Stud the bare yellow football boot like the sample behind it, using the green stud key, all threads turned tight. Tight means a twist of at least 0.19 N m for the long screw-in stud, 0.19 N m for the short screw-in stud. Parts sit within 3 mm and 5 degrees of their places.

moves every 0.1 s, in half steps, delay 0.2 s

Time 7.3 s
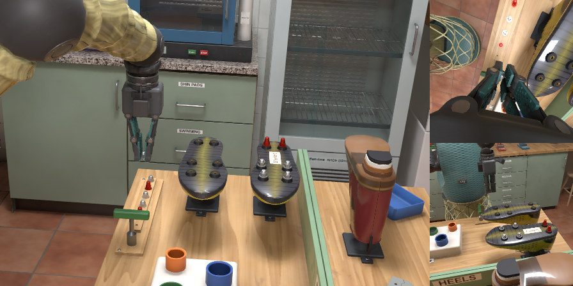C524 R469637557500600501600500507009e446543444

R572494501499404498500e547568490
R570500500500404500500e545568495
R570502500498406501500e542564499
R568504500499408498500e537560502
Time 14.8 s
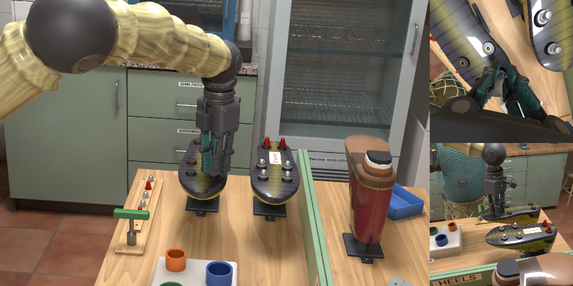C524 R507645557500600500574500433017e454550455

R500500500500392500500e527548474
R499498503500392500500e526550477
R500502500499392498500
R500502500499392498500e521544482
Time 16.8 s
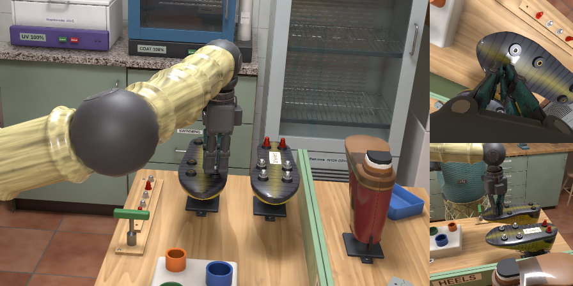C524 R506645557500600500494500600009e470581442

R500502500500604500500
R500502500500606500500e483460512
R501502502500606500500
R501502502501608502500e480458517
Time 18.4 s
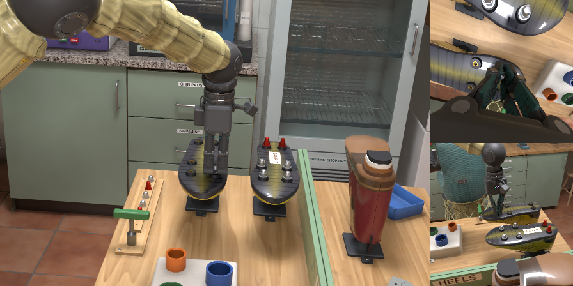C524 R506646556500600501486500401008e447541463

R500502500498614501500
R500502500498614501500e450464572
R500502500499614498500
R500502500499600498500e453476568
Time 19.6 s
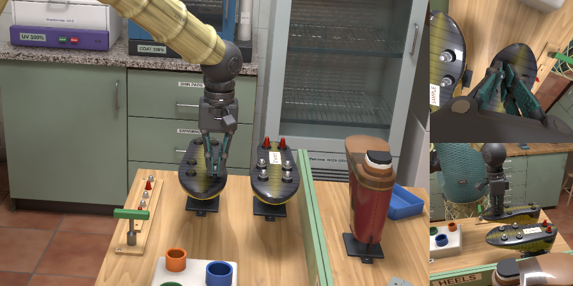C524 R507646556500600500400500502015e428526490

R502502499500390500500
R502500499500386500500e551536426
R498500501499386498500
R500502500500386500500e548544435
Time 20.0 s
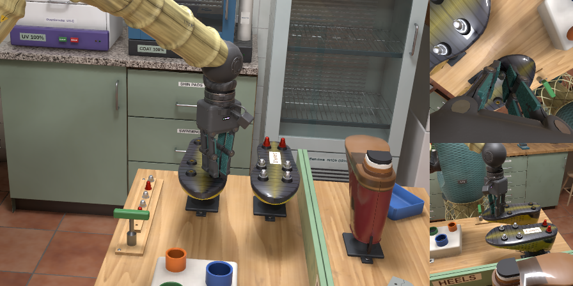C524 R507646556500600500421500438017e436530479

R500500500500386500500e548550437
R500500500500386500500e546552442
R498500501500386500500
R498500501500388500500e540552455
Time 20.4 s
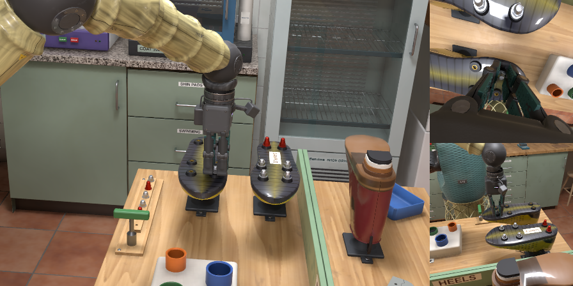C524 R507646556500600500497500400017e446540465

R500500500497388499500e539554459
R500502500499386498500
R499500503500388500500e532552468
R498500501498392501500
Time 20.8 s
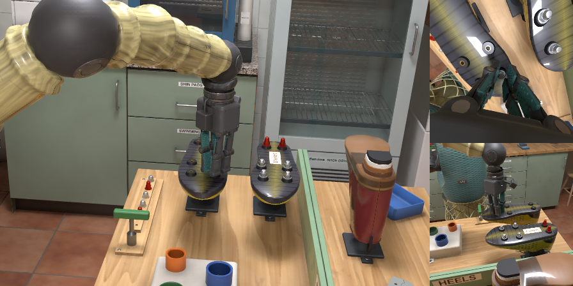C524 R507646556500600500575500434017e455551454

R500500500498392501500e528550476
R500500500500392500500
R500502500500392500500e523546480
R500500500499392498500e521546482
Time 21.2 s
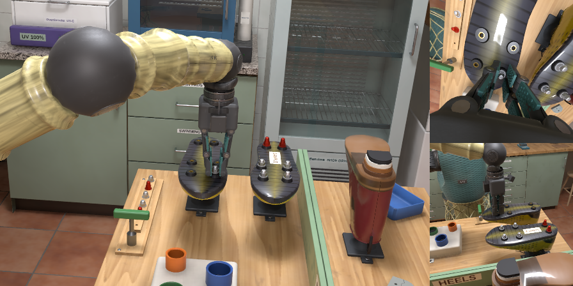C524 R506646557500600500599500511017e461562448

R500500500499392498500
R498502501498396501500e520542489
R499500503498396501500
R501502502500396500500e516540490
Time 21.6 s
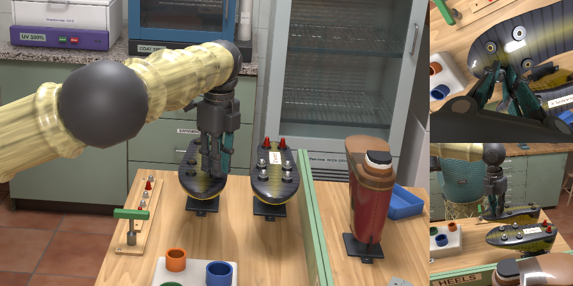C524 R506646556500600500559500580017e466571444

R500500500500396500500e516542490
R497500499500398500500
R498500501499408498490e511530494
R499500503499444498500
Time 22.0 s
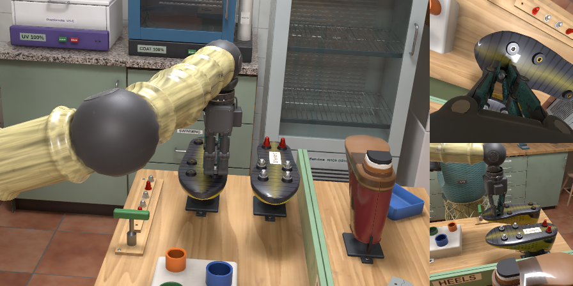C524 R506646557500600500484500599017e470581442

R500502500500482500500
hold
R500502500500510500500
R500502500500548500497
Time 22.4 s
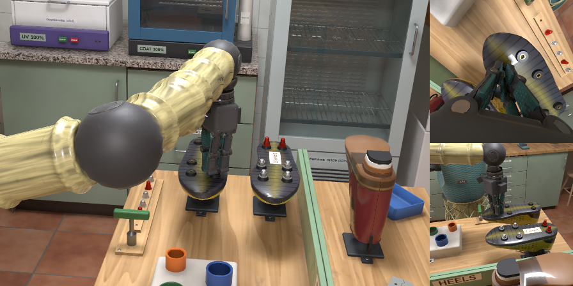C524 R506646557500600500451500587009e471585441

R501502502500586500500e490470508
R500502500500604500500e490470508
R500502500501606502500
R500502500501604502500e484462510
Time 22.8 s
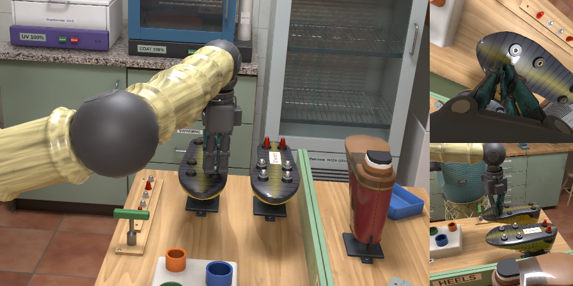C524 R506646557500600500493500600009e470581442

R500502500500604500500e485464511
R500500500500604500500
R500500500500604500500e482458515
R500500500500604500500
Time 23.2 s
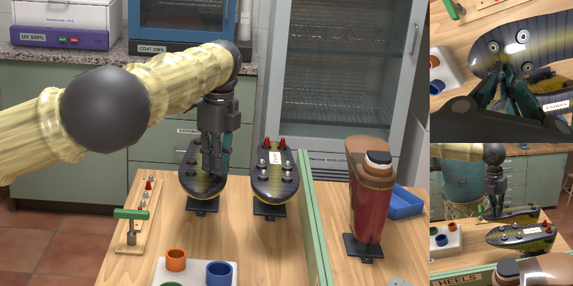C524 R506646557500600500567500574008e467573444

R500500500500606500500e479458518
R500500500500608500500
R500500500500608500500e476454523
R500500500500608500500
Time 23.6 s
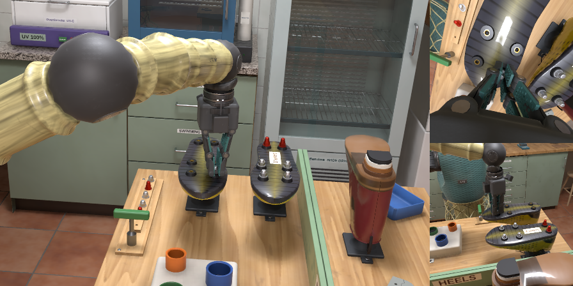C524 R506646557500600500600500503008e462564447

R501500502500608500500e472452530
R501500502500610500500
R501500502500612500500e466450537
R500500500500614500500
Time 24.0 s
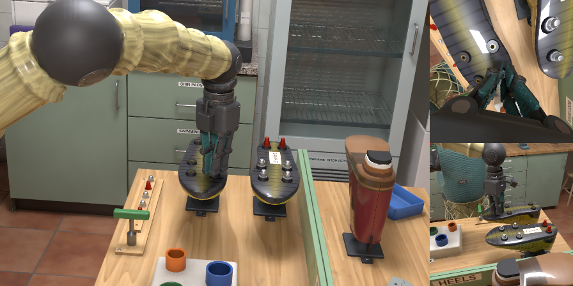C524 R506646557500600500570500428008e457553453

R500500500500612500500
R500500500500614500500e458450552
R501500502500614500500
R501502502500614500500e455456562
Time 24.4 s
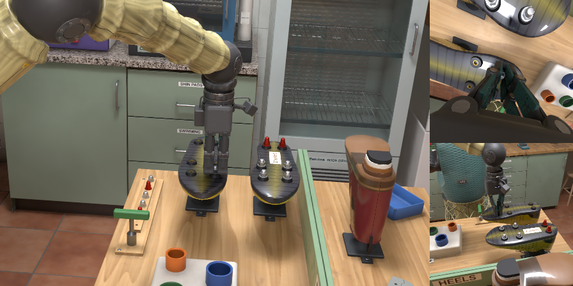C524 R506646556500600500491500400008e448542462

R501502502500614500500
R500502500500614500500e452462569
R500502500500614500500
R500502500498606501500e453472575
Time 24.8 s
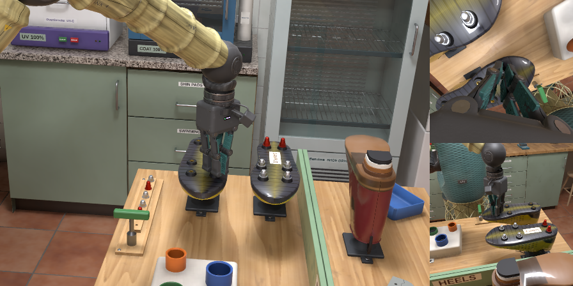C524 R507646556500600501418500443008e439532475

R500502500497566499500
R500502500499522498500
hold
hold
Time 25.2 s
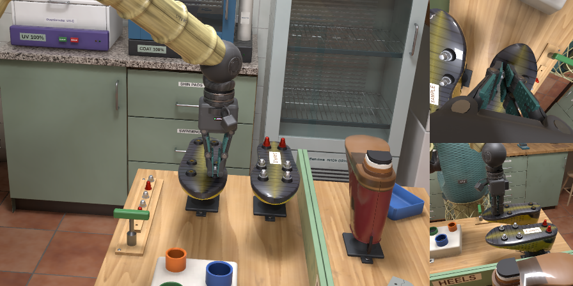C524 R507646556500600500400500502008e429526488

R501500502498498501508
R501498502498490501500
R500500500500450500500
R500500500500408500500e543524435
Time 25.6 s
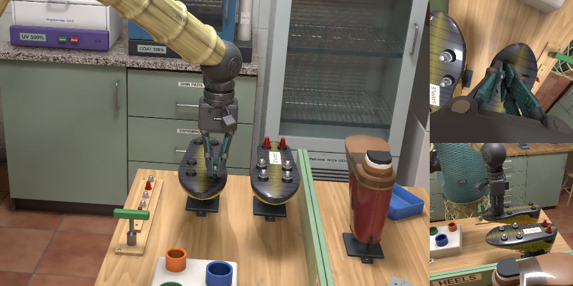C524 R507646557500600500400500502015e429526489

R501502497500390500500
R502502499500386500500e551538426
R499500503500386500500
R500500500500386500500e548546435
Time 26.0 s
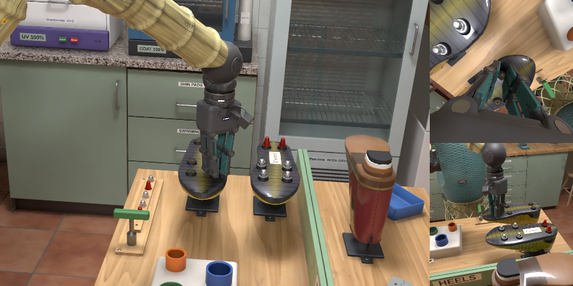C524 R507646556500600500421500438017e437531478

R500500500500388500500e547550438
R500500500500388500500
R500500500499386498500e540552451
R498500501499386498500
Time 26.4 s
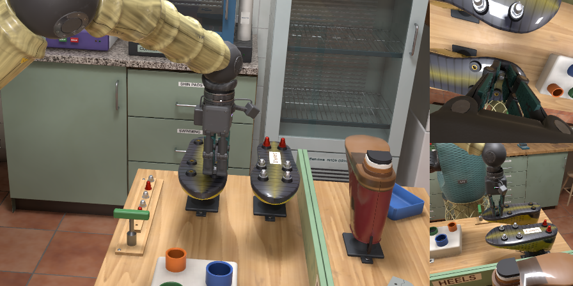C524 R507646556500600500497500400017e447541464

R500500500498390501500e538552462
R499500503498390501500
R500502500500392500500e530550469
R498500501500392500500e528552471
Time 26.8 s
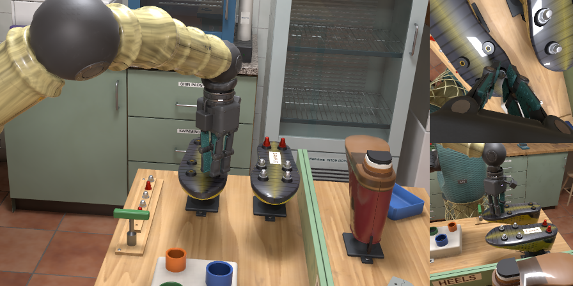C524 R507646556500600500574500433017e456552454

R500500500500392500500e528550476
R500500500499392498500e525548479
R498502501497394499500
R500500500498396501500e521542487
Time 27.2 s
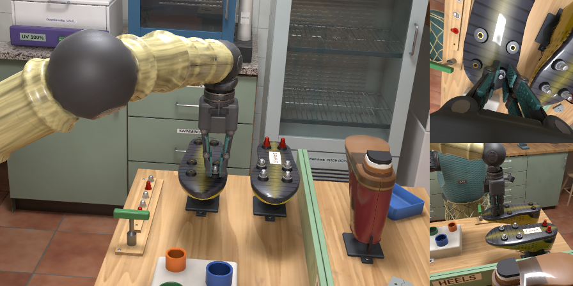C524 R507646557500600500600500509017e462563448

R501500502500396500500
R500502500500396500500e518542485
R498500501499396498500e517544488
R498500501500396500500
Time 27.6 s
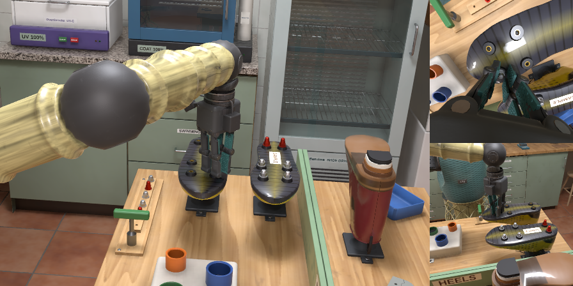C524 R507646557500600500563500578017e466572444

R498500501498396501500e515536493
R500500500497396499500
R500502500499400498490e513534494
R498500501500436500500
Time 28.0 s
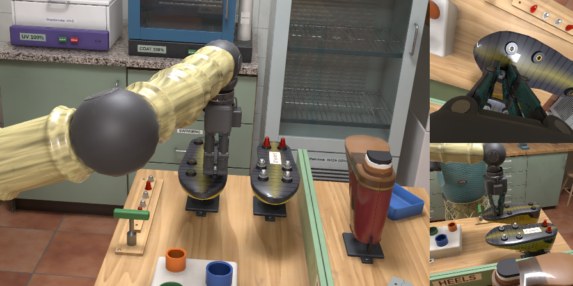C524 R506646557500600500489500599017e470580442

R500500500500476500500
R500500500500496500500
R500500500500506500500
R500500500500540500497e497490503
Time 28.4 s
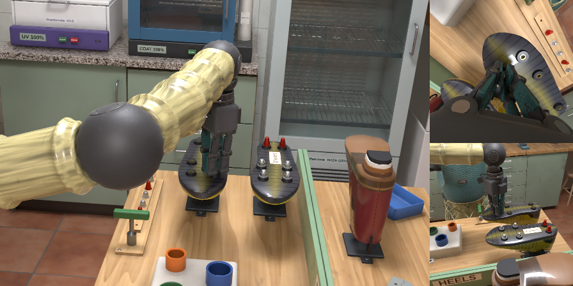C524 R506646557500600500451500587009e471585441

R500500500500580500500
R500500500500600500500e487466506
R500500500500604500500
R500500500501602502500e486466509
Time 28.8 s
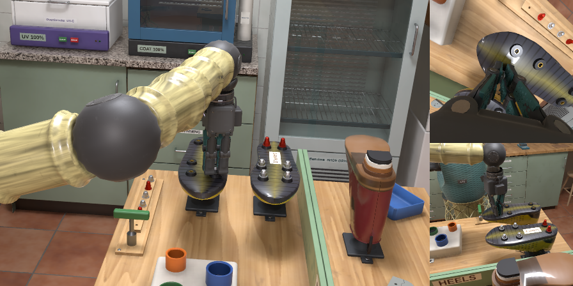C524 R506646557500600500490500599009e470582442

R500500500500602500500
R500500500500602500500e484462510
R500500500500606500500
R500500500500608500500e482458515
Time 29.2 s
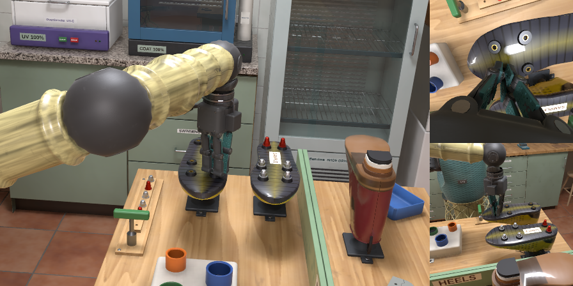C524 R506646557500600500563500578008e467574444

R500500500500608500500
R500500500500606500500e479456518
R500500500500608500500
R500500500500608500500e474454523
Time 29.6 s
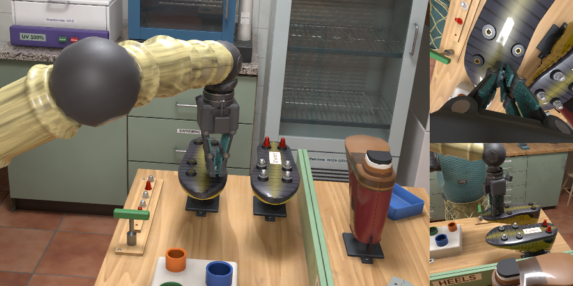C524 R506646557500600500600500507008e463565447

R500500500500610500500
R500500500500612500500e468450532
R501500502500612500500
R501500502500612500500e465450539
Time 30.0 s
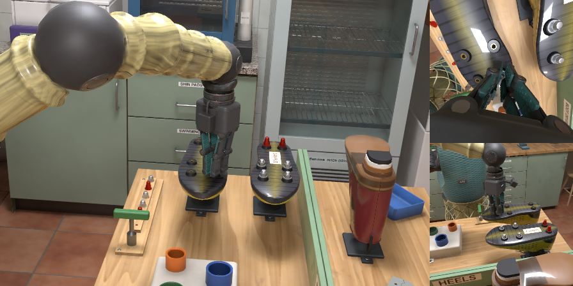C524 R506646556500600500572500431008e457555452

R500500500500614500500
R500500500500612500500e459450548
R500500500500612500500
R500500500500612500500e456454557
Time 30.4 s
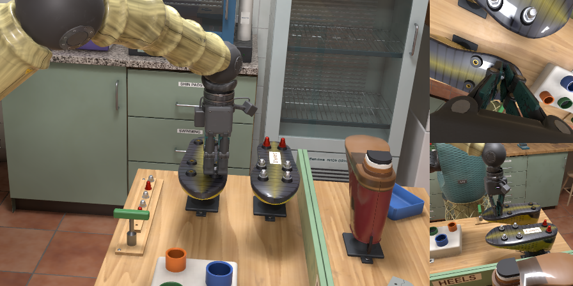C524 R506646556500600500494500400008e450544461

R501500502500614500500
R501500502500612500500e453458568
R501500502498612501500
R500500500498606501500e452470571
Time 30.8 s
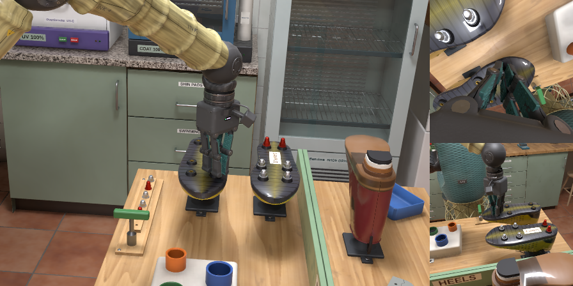C524 R507646556500600501420500440008e440533473

R500500500499572498500
R500500500499532498508
hold
R500500500500502500500
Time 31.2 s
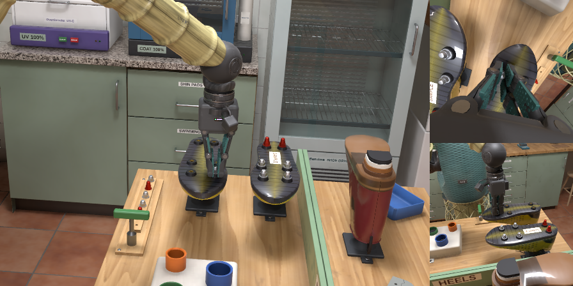C524 R507646556500600500400500500008e431527486

R500500500
hold
hold
R500482500
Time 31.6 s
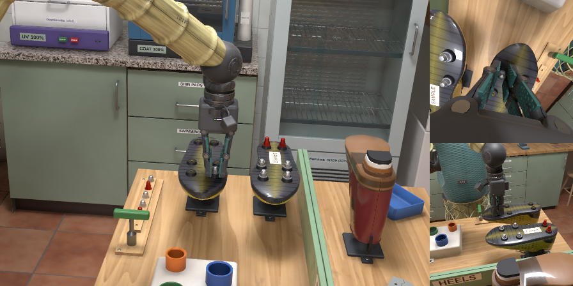C524 R507646556500600500400500502017e430527487

R498462501500498500511
R491448505500486500500e487486481
R479448511500472500500e487486473
R452464527500458500500e486486477
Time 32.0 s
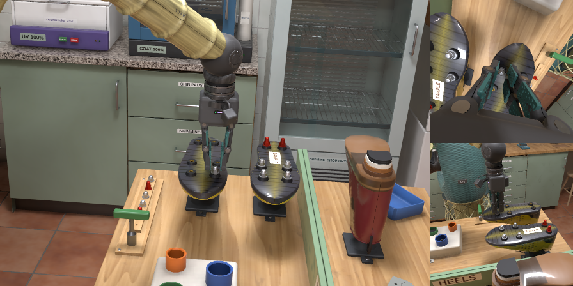C524 R506641557500600500400500500026e428525487

R424484543498446501500e484488484
R409494550497440499500e485490488
R407500550500440500500e490492489
R409502550501442502500e495496491
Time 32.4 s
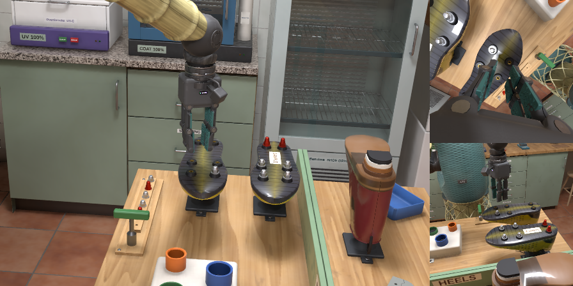C524 R494634564500600500406500466028e425522482

R411506549501442502500e503500495
R417526547501440502500e513510502
R429550539501440502500e528520507
R456578525500440500500e547536509
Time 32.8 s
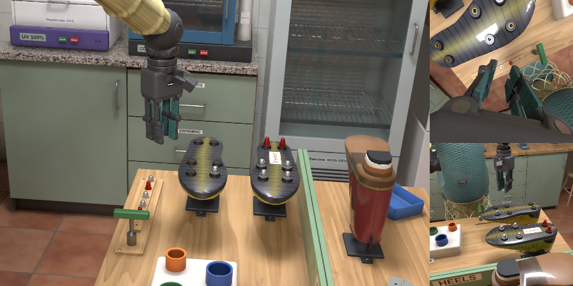C524 R474635574501600500431500428028e423521481

R481596513500442500500e563548511
R493602504501444502500e566554509
R498594501501448502500e562554509
R498580501500462500500e548544511
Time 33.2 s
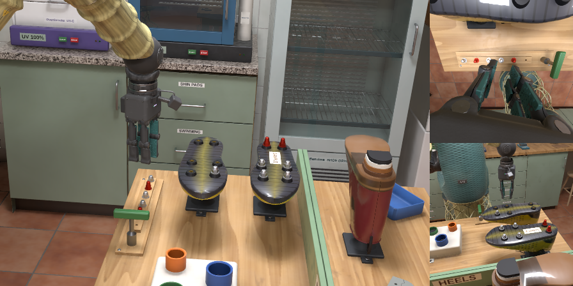C524 R466653579500600500469500405028e432528483

R500566500502478499500
R500550500
R500534500500498500500
R498516501
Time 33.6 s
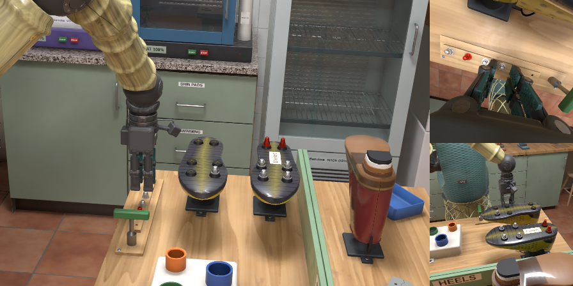C524 R466670579500600500494500400028e443538486

R500504500
hold
hold
R500518500
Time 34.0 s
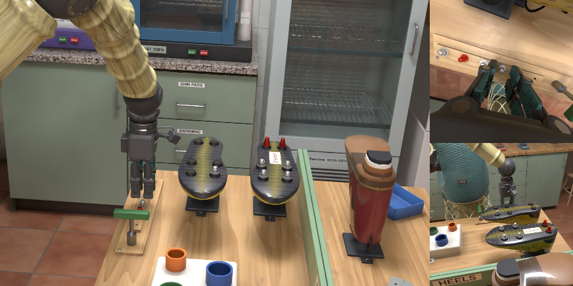C524 R466673579500600500494500400028e445540488

R497536499
R497538499e511516515
R500528500e510514509
R500514500e504506507
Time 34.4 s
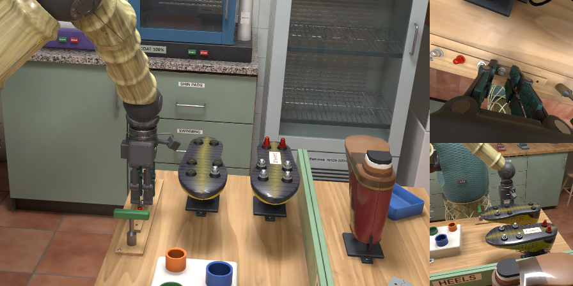C524 R465678579500600500494500400028e445541490

Re501500502
hold
R500500500500500500479
hold
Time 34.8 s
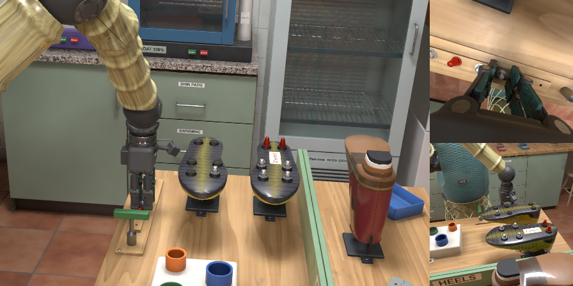C524 R465681579500600500494500400028e447543492

R500500500
hold
hold
hold
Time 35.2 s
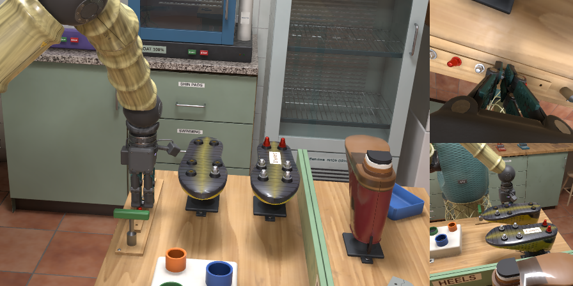C524 R465681579500600500494500400009e447543492

R500486500500500500497
R500472500500498500500
R500456500500490500500
R500444500500474500500e501492460
R502434499499438498500e517508439
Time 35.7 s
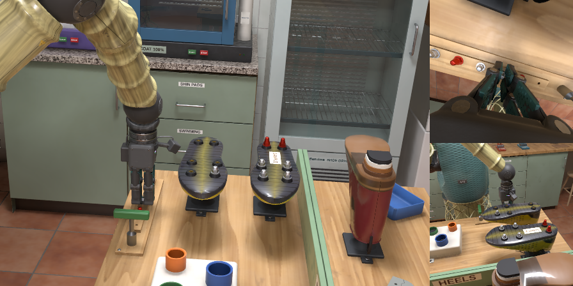C524 R466678579500600500495500400009e446541490

R501430497499406498500e533526428
R499430498498394501500e536534431
R500430500498392501500e536538437
R501430502500392500500e532540445
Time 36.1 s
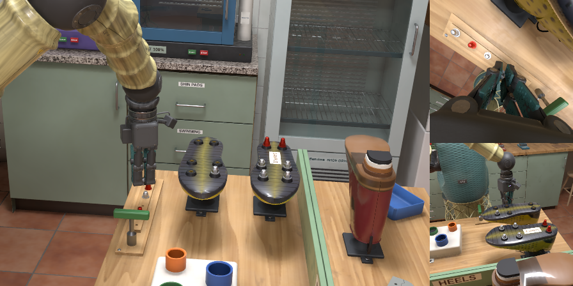C524 R465664578500600500538500408008e449543478

R502430499500390500500e530540452
R505434496499392498500e528540459
R513436494499396498500e528540463
R524446483498398501500e527544461
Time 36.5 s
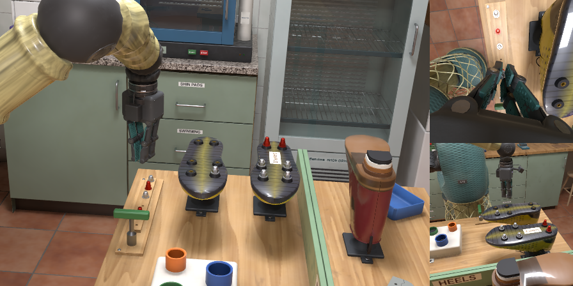C524 R465649578500600500594500466008e456551465

R533458474498400501500e528548459
R542472469499402498500e528552459
R545486466499404498500e527556461
R547496463497404499500e525558462
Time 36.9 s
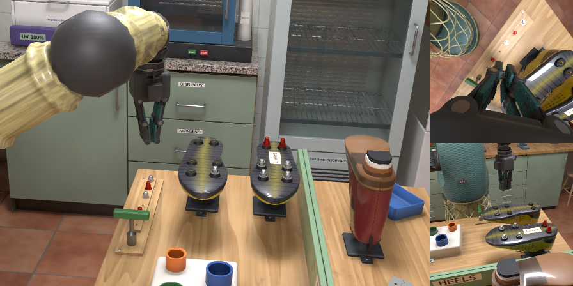C524 R470636575500600500591500542008e462560456

R549498463498404501500e524556464
R549500464498406501500e521554468
R549502464499406498500e517552469
R547502465499408498500e515550470
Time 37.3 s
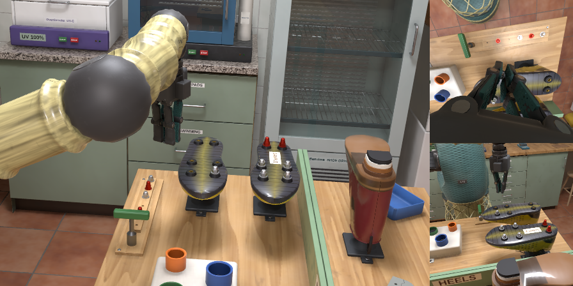C524 R481634567500600500539500592008e467572447

R540514468499408498500e514550474
R532534475497406499500e516554480
R520540485497424499500e513546489
R509534495500452500500e509532495
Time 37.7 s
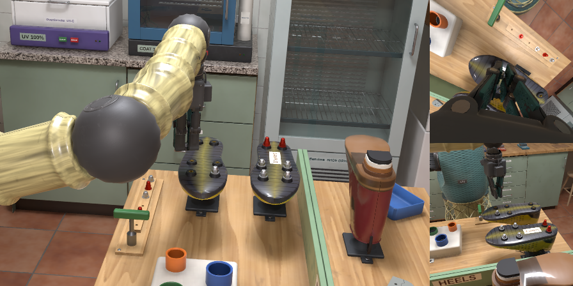C524 R491635559500600501469499595008e471584440

R498522501500476500500e506518498
R498508501
hold
hold
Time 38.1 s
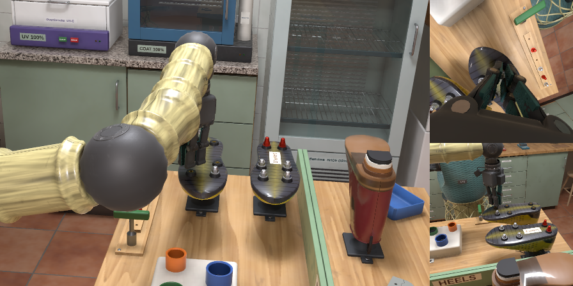C524 R493643557500600500434500575008e473592439

hold
R498502501
R499504503
R499506503
R500508500
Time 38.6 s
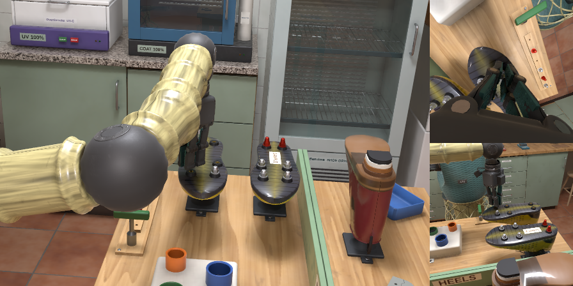C524 R493643557500600500434500575008e473592439

R500510500
R500510500
R500510500
R500510500
